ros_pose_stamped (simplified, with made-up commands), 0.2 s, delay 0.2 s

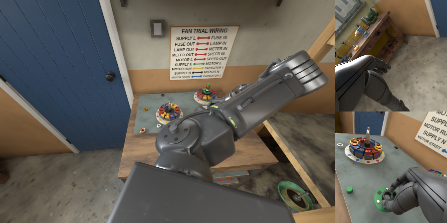R -46 -637 926, 22 30 -93, 79 -61 -1, 10, tips 13 24 104, 13 55 105, 6 37 55, -8 34 50, -18 34 45. L 503 262 1067, 0 0 -100, -100 0 0, 81, tips 13 10 103, 18 -89 104, 3 -90 105, -11 -90 102, -24 -88 86. Base. Head -75 43. Camera 71 -81 1406, 19 -71 -68, -97 -26 0
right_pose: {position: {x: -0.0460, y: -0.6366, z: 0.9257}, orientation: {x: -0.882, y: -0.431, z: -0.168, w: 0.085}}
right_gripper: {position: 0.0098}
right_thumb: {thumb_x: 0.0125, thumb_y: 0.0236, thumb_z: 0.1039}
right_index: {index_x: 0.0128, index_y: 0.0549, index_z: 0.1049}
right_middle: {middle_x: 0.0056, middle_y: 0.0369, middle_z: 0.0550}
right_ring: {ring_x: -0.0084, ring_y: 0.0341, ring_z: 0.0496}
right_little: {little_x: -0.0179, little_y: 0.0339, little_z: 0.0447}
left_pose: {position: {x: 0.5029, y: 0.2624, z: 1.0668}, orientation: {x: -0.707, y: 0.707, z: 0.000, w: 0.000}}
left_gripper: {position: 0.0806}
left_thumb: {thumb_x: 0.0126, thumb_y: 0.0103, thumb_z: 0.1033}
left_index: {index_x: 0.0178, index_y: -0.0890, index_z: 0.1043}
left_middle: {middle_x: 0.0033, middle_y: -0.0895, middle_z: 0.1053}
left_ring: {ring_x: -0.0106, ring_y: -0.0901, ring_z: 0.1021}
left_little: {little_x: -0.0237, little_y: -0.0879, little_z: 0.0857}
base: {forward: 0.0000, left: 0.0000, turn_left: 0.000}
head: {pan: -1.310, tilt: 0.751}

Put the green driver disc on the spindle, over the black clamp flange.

right_pose: {position: {x: 0.0448, y: -0.6272, z: 0.9938}, orientation: {x: -0.850, y: -0.491, z: -0.164, w: 0.096}}
right_gripper: {position: 0.0000}
right_thumb: {thumb_x: 0.0126, thumb_y: 0.0306, thumb_z: 0.1029}
right_index: {index_x: 0.0136, index_y: 0.0479, index_z: 0.1040}
right_middle: {middle_x: 0.0057, middle_y: 0.0376, middle_z: 0.0552}
right_ring: {ring_x: -0.0088, ring_y: 0.0345, ring_z: 0.0495}
right_little: {little_x: -0.0181, little_y: 0.0338, little_z: 0.0443}
left_pose: {position: {x: 0.5034, y: 0.2623, z: 1.0666}, orientation: {x: -0.707, y: 0.707, z: 0.000, w: 0.000}}
head: {pan: -1.308, tilt: 0.751}
